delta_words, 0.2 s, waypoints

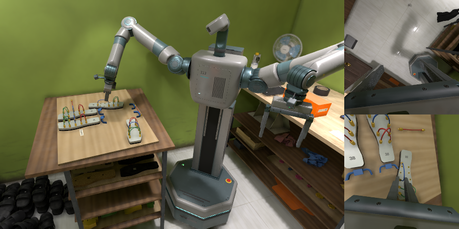R -430 719 1419, -28 90 33, -4 -36 93, 18. L 451 514 720, 0 100 0, -91 0 42, 128. Base. Camera 833, 2 51 86, 100 -4 0

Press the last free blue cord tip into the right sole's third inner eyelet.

R left 6 up 4 away 1 tipaway 1 ccw 10 tipright 6 L right 0 B500500500
